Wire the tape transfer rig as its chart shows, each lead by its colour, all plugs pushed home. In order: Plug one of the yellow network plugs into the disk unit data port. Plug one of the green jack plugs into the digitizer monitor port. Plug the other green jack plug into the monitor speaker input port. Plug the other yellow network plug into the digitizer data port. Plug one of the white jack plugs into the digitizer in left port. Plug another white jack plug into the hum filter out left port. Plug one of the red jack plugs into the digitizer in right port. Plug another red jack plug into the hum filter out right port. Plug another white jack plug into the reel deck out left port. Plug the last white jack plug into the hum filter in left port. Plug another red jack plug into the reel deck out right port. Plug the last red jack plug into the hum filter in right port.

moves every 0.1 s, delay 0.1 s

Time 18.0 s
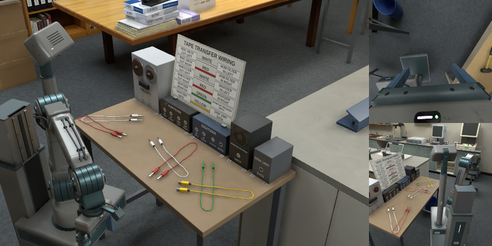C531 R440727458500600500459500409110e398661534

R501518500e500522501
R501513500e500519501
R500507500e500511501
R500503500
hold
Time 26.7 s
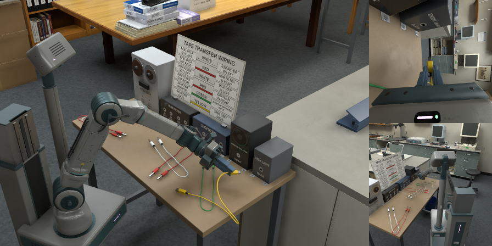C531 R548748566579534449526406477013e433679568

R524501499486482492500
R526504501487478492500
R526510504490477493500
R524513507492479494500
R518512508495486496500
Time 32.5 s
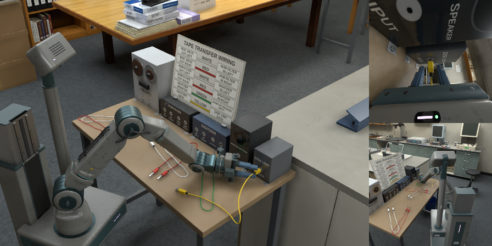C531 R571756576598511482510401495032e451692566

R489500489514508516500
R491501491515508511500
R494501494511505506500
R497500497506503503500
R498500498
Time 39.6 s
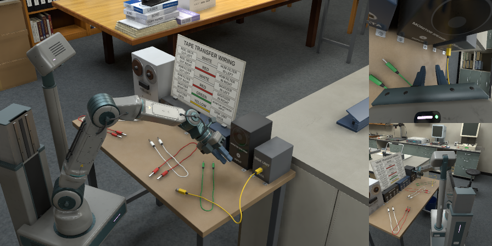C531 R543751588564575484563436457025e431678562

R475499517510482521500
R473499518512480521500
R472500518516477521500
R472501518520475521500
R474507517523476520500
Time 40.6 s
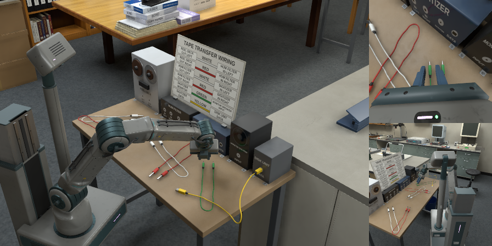C531 R520759603503587550600499497025e442686536

hold
R500501499
hold
R500500500
hold
R500502499500501500500
R500505498
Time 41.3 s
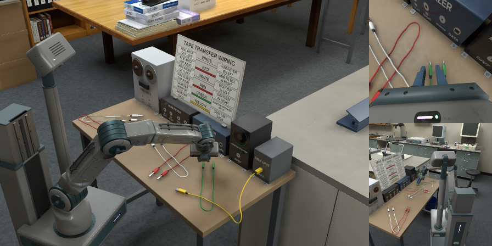C531 R520761603502586550600499497025e443687535

R499509496500502501500
R498513495500503501500
R498512496500503500500
R499509497500502500500
R500505499
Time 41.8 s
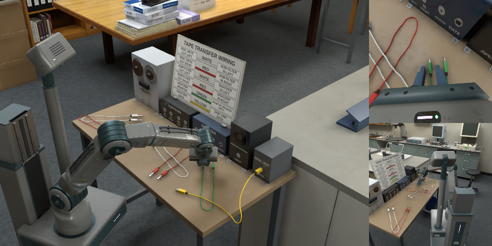C531 R520766601503586550600500493025e443687534

R500503499500500500475
hold
hold
R500500500
hold
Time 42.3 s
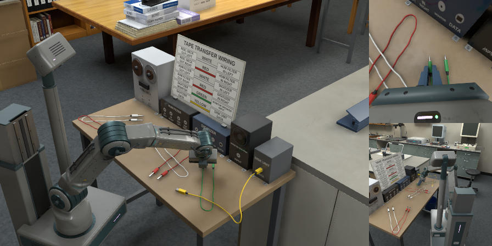C531 R519767601504586550600500493008e443687533

R500497500
R500491500
R500479500
R500470501500502500500
R499467507500507500500
R497471514500514500500
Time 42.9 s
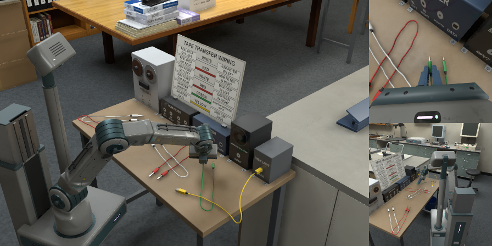C531 R519760601504586550600500492008e441685535

R495481523499523501500
R495491529500531500500
R497500534500535500500
R499505535500534500500
R502510534500530500500
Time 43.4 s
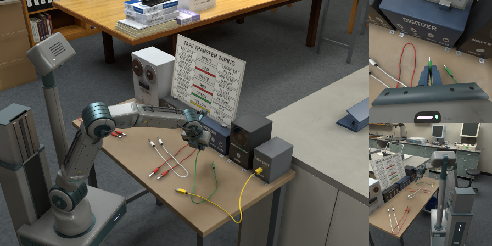C531 R518752613524587544587500451008e429677547

R504512529500524500500
R506511520500515500500
R508508512500507500500
R507504506
R506501505
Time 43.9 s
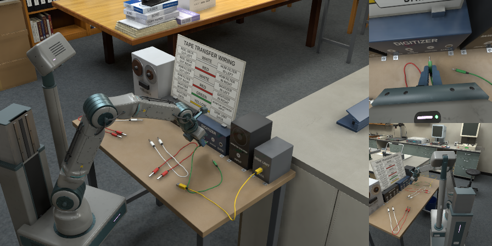C531 R520757626538587532564500423008e429677560

R504499503
hold
hold
R500500500
hold
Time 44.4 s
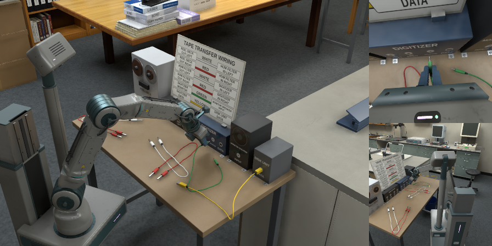C531 R522757627538587532564500423008e431678561

hold
hold
hold
R501499500
R502499500
R504499501
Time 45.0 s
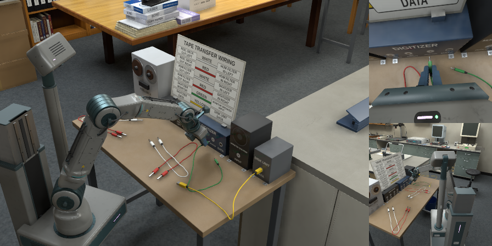C531 R522757627538587532564500423008e431678561

R504498501500500499500
R504498501
R504499502
R505500503
R504500503
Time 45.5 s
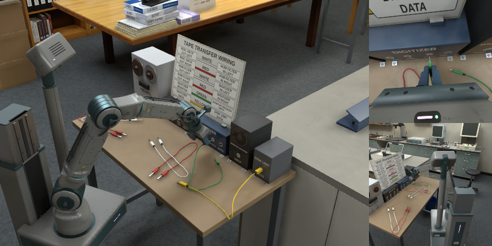C531 R524756628539586532564500423008e433678561

R504499503
R504499503
R506500505
R505501504
R506501504
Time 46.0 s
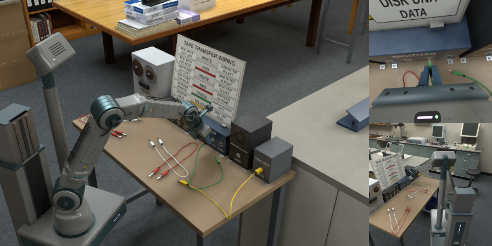C531 R526756629539586532564500423008e435680562

R505500504
R507500505501500499500
R508500506
R509500507
R510501508
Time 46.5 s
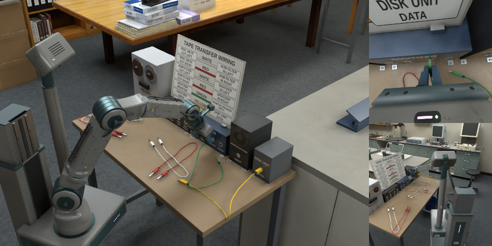C531 R527756630537587532564500424008e437681563

R508501505
R507501506
R506501505
R504501504
R504501503
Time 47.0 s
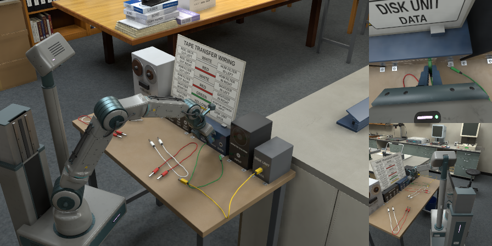C531 R527756631537587531564500423008e437681564

hold
hold
R502501501
R501501500501500499520
hold
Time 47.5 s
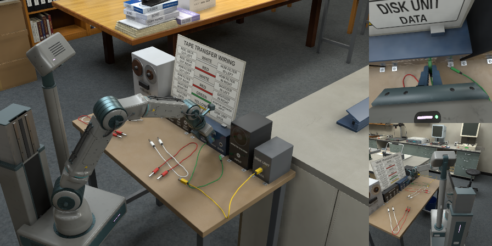C531 R527756631538587532564500423008e437681563

hold
hold
R499498499
R496495497
R493490493500499499500
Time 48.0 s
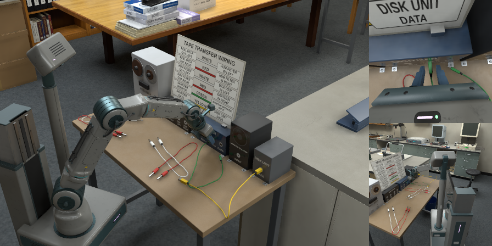C531 R527756631539586533564500423028e437681563

R488481486501496499497
R486475480502491499500
R495479477503482497500
R508490479504474496500
R521501481507468496500
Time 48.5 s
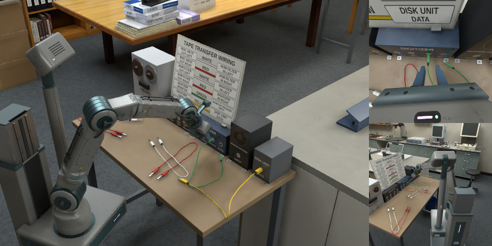C531 R524747623535584542577499436025e430677555

R526506483508464496500
R528514484509464496500e558547455
R526521486509467497500
R519528489506477498500
R510529495503487499500
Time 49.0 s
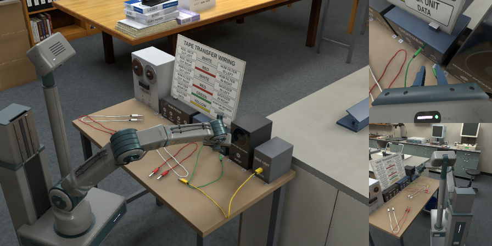C531 R537753614507575566600499490025e453695535

R503521500
R501513500501499500500
hold
R500501499500500500500
hold
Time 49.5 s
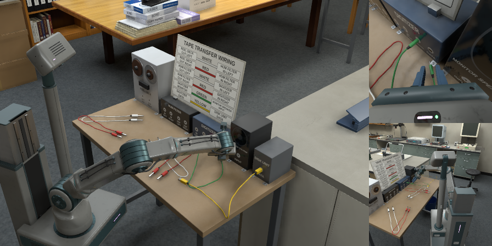C531 R538761614502573568600499498025e461704532

R500500500
R500500500500500500497
R500502500
R500504500
R500509500500501500500
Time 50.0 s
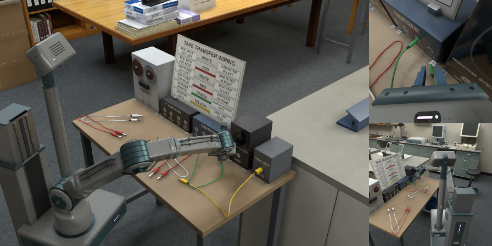C531 R538762614502574568600499498022e461704532

R500512500501501501500
R500511500
R500508500
R500505500
R500503500500501500478
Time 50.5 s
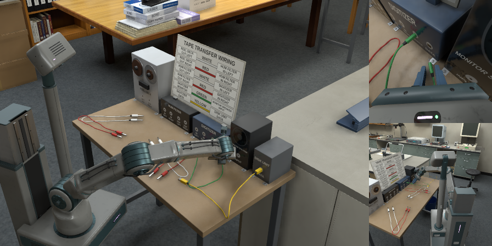C531 R538767614502573568600500497022e462706531

R500501500
hold
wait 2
R501498500
R501492500
R500480500
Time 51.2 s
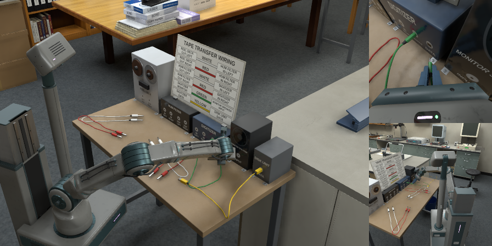C531 R538767614503573568600500496008e462706531

R499470499500501500500
R500467494500507500500
R501471487500514500500
R501481478500524500500
R502492471500532500500
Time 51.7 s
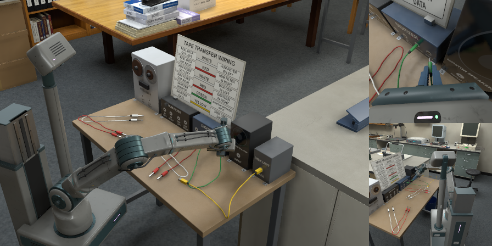C531 R538754611509573568599500486008e455698531

R504501468500536500500
R506506470500536500500
R509511477500532500500
R510513485499525500500
R510512494499515500500
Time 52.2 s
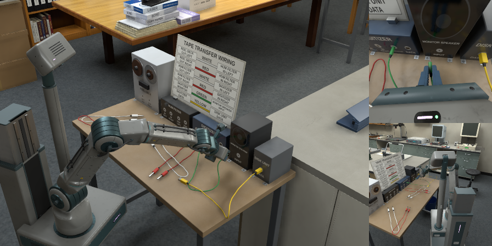C531 R541754597546573551574500433008e438683535

R509508501499507500500
R508504503
R506502505
R503500503
R502500502
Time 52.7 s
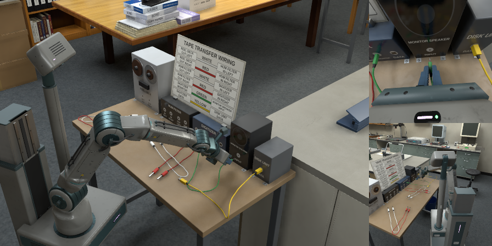C531 R546758597553573543564500423008e439683541

hold
hold
hold
R500499500
R501498500502500499500
R503496501503500498500
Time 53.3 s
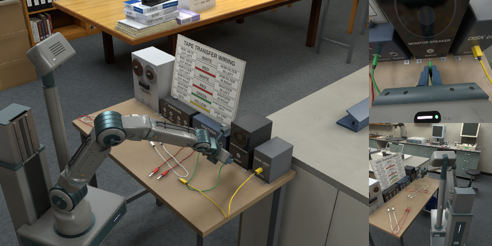C531 R546758597553573543564500423008e439683541

R505496501
R506496503502500498500
R505497503
R505498502502500499500
R504499504501499499500
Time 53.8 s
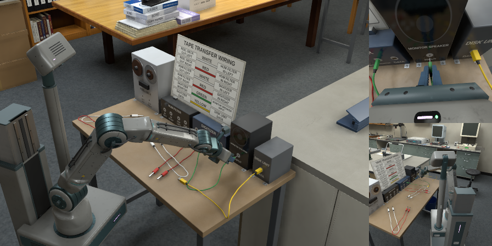C531 R549756598555570546564501423008e441684539

R504500503
R504499504
R504500503
R504500503
R504500503
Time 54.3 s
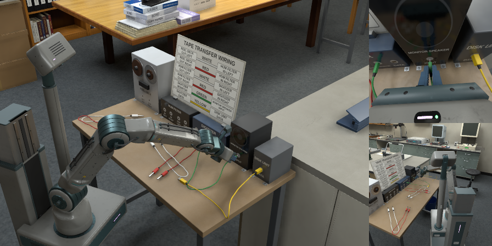C531 R551756600555569547565501424008e443685540

R505500504
R506500505
R506500505
R507500505
R508501507
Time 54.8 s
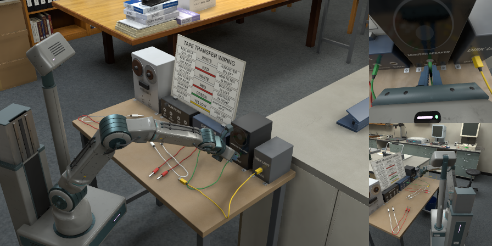C531 R552756601554570547565501424008e444686541

R509501508
R508501507
hold
R505500504
R503500503
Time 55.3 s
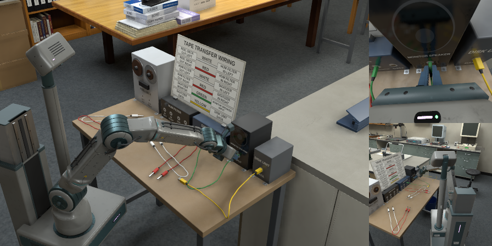C531 R553756602554570547565501424008e445686542

hold
R502500503
hold
R503500502
R500500500500500500500
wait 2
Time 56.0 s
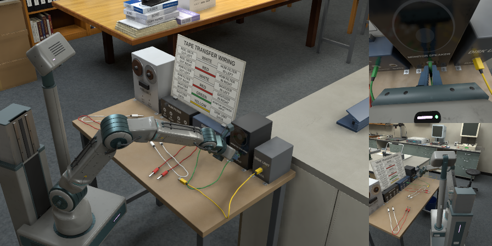C531 R553756602554570547565501424008e444686542

hold
R500500500
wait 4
R500500500500500500519
hold
hold
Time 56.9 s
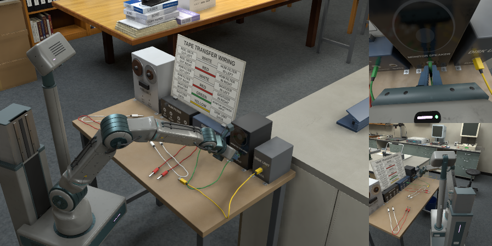C531 R553756602554570547565501424014e444686542

hold
R499498499
R497495498
R490487493501499500500
R479478484500496500500
R469474477498489501503
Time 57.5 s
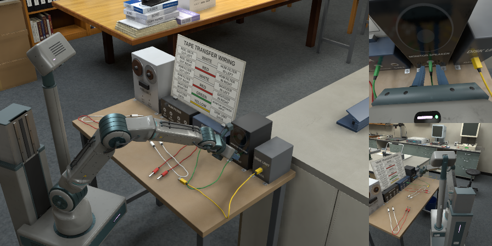C531 R551754601554570547565501424027e442685541

R462480476495479504500
R461490478493470506500
R462498481491465505500
R464503484490462504500
R464506485489461504500
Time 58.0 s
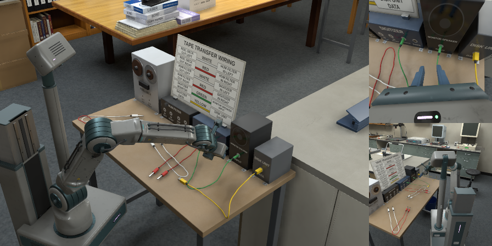C531 R533746589530577556589499454030e434683529

R465507484489462503500
R465506483489462501500
R465506483489462499500
R465506483488462497500
R466510484489463496500
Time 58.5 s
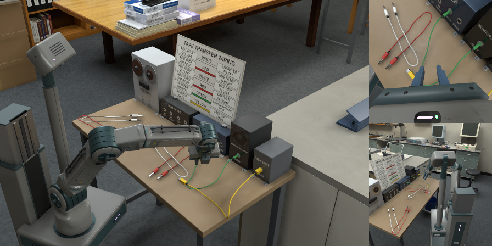C531 R515749581492588546598499520030e437686524

R469516485490465496500
R476522488492472496500
R484526492495482497500
R492524496498491498500
R497517498
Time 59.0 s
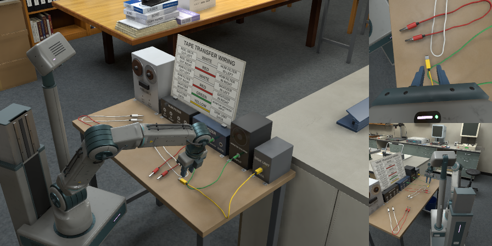C531 R501757574480595524575499567030e435685524

R499508500
R500503500
hold
hold
hold
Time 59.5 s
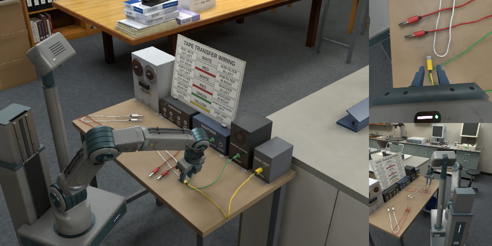C531 R501762574480595523573499569030e435686523

R498500502502500503493
R495499504505499506500
R493500507509498509500
R491501508511498511500
R493505506508499508500
R496509503504500504500
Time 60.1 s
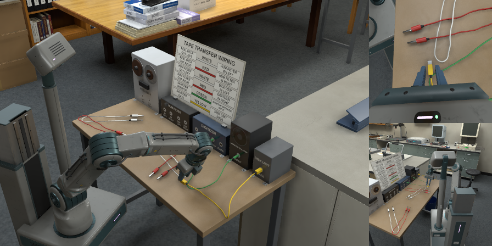C531 R498762576468589533571500570023e440690519

R498511501
R500511499
R501507500
R500503500
hold
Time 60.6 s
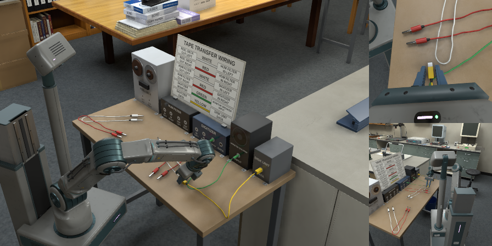C531 R497767577465587536571500570023e442693517

R500500499
R502500497
R504500495
R506501493
R507501493
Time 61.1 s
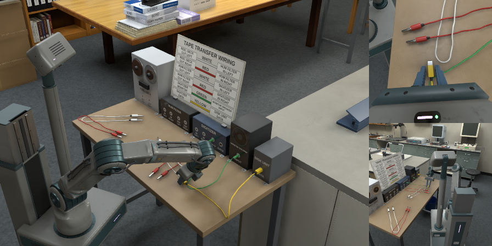C531 R498767576465587536571500570023e442693517

R506501494
R503501496
hold
hold
R501500499500500500476
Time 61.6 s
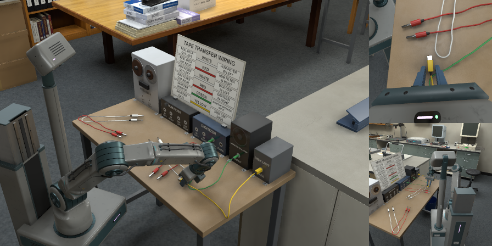C531 R500767574465586536571500570023e444694516

R501500498
hold
hold
hold
R500500501
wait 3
R500497500
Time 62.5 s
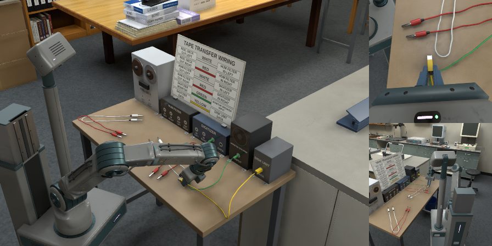C531 R500768573465586536571500570013e444695516

R500491500
R500478500
R500469501500502500500
R503468506500507500500
R506473511500513500500
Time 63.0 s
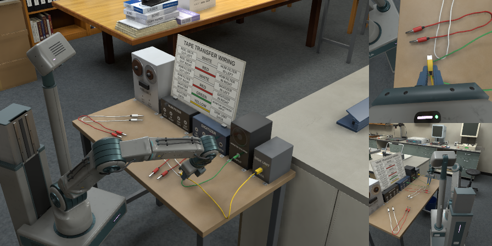C531 R501758574466587537573500568013e441692518

R510484517500521500500
R512493522500527500500
R514498525500531500500
R515499525500532500500
R515499525500532500500
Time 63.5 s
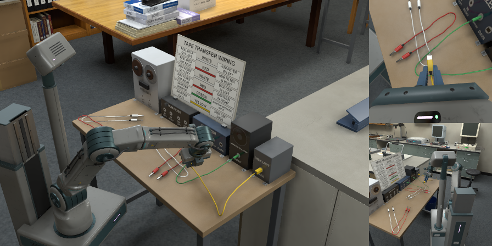C531 R506752584484587547595500531013e436686523

R515500525500531500500
R515500525500531500500
R515499525500532499500
R514499525500532499500
R514500524499531500500
